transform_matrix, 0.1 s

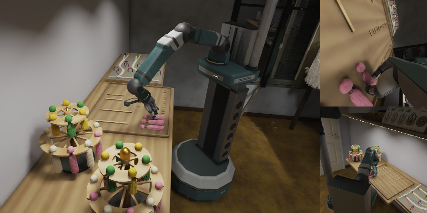R 542 93 23, -28 43 -86, -66 -74 -15, 10, tips 15 28 124, 15 63 126, 6 43 74. Base. Camera 1049 901 658, -47 -72 -51, -85 52 6
matrix: 0.697 -0.659 -0.282 0.542 -0.521 -0.736 0.432 0.093 -0.492 -0.154 -0.857 0.023; gripper: 0.010; thumb: 0.015 0.028 0.124; index: 0.015 0.063 0.126; middle: 0.006 0.043 0.074
base: 0.000 0.000 0.000

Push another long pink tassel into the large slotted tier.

matrix: 0.697 -0.659 -0.281 0.543 -0.521 -0.736 0.433 0.093 -0.492 -0.155 -0.856 0.023; gripper: 0.000; thumb: 0.016 0.034 0.122; index: 0.016 0.057 0.124; middle: 0.006 0.043 0.071
